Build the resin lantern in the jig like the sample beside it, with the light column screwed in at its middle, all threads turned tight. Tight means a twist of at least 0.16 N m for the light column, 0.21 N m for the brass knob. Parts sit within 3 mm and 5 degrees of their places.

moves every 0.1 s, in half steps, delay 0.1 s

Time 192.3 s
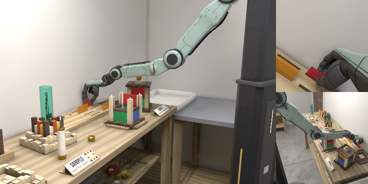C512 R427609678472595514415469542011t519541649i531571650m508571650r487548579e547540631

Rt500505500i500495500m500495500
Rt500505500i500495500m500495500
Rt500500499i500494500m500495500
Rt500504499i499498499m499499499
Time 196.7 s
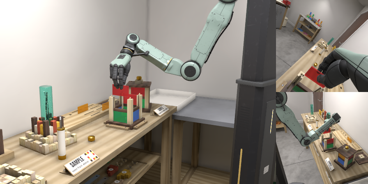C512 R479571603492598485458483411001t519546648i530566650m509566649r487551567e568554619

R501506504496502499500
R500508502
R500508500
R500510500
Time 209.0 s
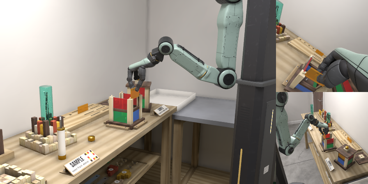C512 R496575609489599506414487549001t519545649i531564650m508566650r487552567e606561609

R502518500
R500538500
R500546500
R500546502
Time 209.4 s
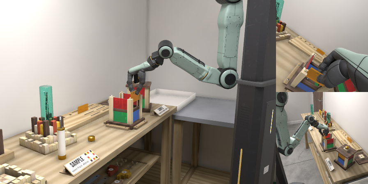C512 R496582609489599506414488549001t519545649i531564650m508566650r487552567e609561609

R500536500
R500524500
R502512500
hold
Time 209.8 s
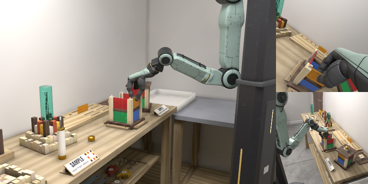C512 R496588609489599506414487549001t519545649i531564650m508566650r487552567e612561610

R500500500
hold
Rt503514495i498492497m499494497
Rt501505499i499497499m500498499
Rt500499500i500501500m500501500
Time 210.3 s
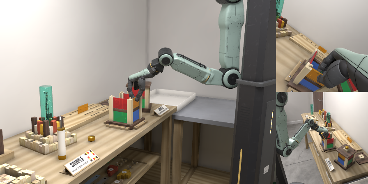C512 R496588609489599506414487549001t519545649i531564650m508566650r487552567e612561610

hold
Ri500501500m500501500
Rt500499500i500501500m500501500
Rt500497500i500503500m500503500
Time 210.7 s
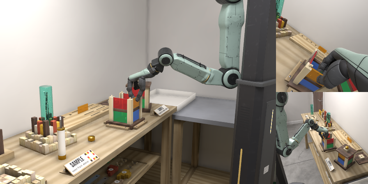C512 R496588609489599506414487549005t519543649i531566650m508568650r487552567e612561610

Rt500493500i500509500m500507500r500499503
Rt500495500i500507500m500505500r500499506
Rt500498500r500499506
Rr500499507
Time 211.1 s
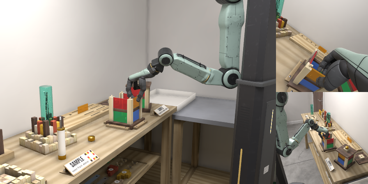C512 R496588609489599506414487549017t519537649i531574650m508573650r487550573e612561610

Ri499500500r500499506
Rr500498505
hold
hold
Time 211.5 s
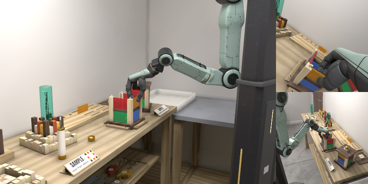C512 R496588609489599506414487549016t519538649i530574650m508573650r487548579e612561610

R500482500
R500462500
R496454501
R489456505
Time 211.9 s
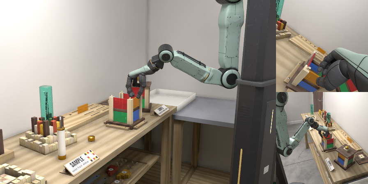C512 R496581609489599506414487549016t519538649i530574650m508573650r487548579e609561609

R467464518
R444478531502500500500
R422494543
R410510547500498502500
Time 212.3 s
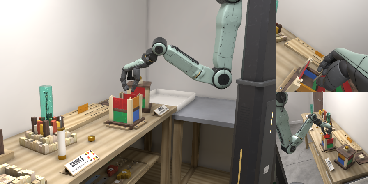C512 R485576615489599506414487549016t519538649i530574650m508573650r487548579e596561608

R407516550
R407518550503498503500
R409520550503498503500
R409520550501498504500
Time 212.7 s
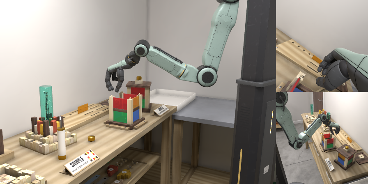C512 R464580626488599507413486547016t519538649i530574650m508573650r487548579e579558609

R407520550501498504500
R407522550501498504500
R409522550503498503500
R410522547503496503500
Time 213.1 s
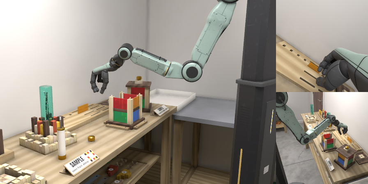C512 R443585638487599507412485546016t519538649i530574650m508573650r487548579e562552614

R418530543
R425538540501498506500
R441554530
R460572522
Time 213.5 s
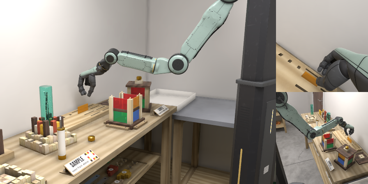C512 R426593646486599507412484544016t519538649i530574650m508573650r487548579e548543618

R480570511
R494554501
R501542496
R502532498
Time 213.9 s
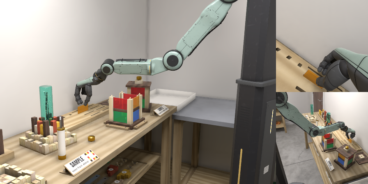C512 R423606648485599508412483544016t519538649i530574650m508573650r487548579e544541619

R502520500
hold
hold
R500500498
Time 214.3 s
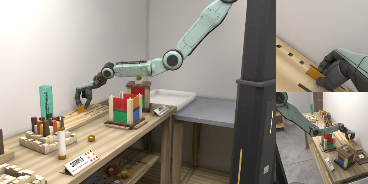C512 R423609648484598508412483544016t519538649i530574650m508573650r487548579e544540619

hold
R500500500
hold
Rt500504500i500496500m500497500
Rt500506500i500494500m500495500
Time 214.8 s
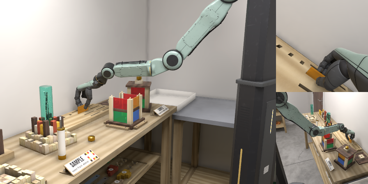C512 R423609648484598508412483544015t519539649i530573650m508573650r487548579e544540619

Rt500506500i500494500m500495500
Rt500506500i500493500m500495500
Rt500506500i500493500m500495500
Rt500501499i500498499m500494499
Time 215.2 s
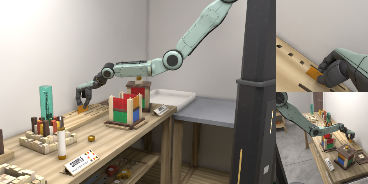C512 R423609648484598508412483544003t519544650i531566651m508567650r487548579e544540619

Rt501506498i499496498m500498499
Rt502514495i499493497m499496497r500501497
Rt502521493i498491497m499494497r500500496
Ri498490496m499493496
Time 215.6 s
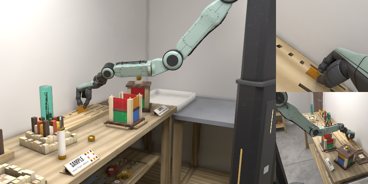C512 R423609648484598508412483544001t519545649i531565651m508566650r487549577e544540619

R500494500r500500497
R500480500r500500497
R500464500r500500497
R503448497r500501497
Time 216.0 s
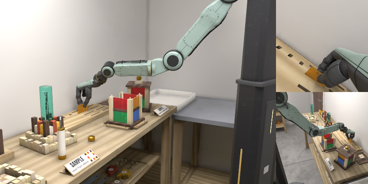C512 R423605648484598508412483544001t519546649i531565650m508566649r487548573e545541619

R513438493r500501497
R527432486500498498500
R540428478t503519493r500501497
R556434469
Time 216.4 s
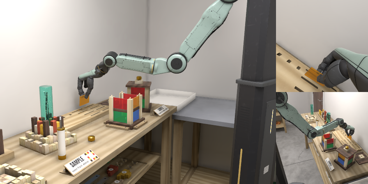C512 R429590645485599508411483543001t519546649i531565650m508566649r487550570e551546617

R567442462499500496500
R573450461499498496500r500502499
R575452458499498496500
R577454458
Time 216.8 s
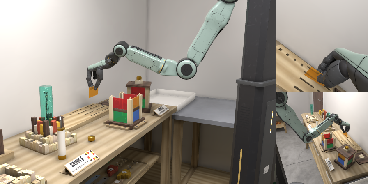C512 R445577636485599507411484543001t519546649i531565650m508566649r487552568e563552613

R577454458497498497500
R577454458497498495500
R575456458
R571466461499500496500
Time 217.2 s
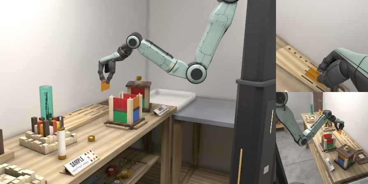C512 R462567627487599506410485542001t519546649i531565650m508566649r487552568e574556610

R566480464
R547504473499500496500
R527524484
R511532495
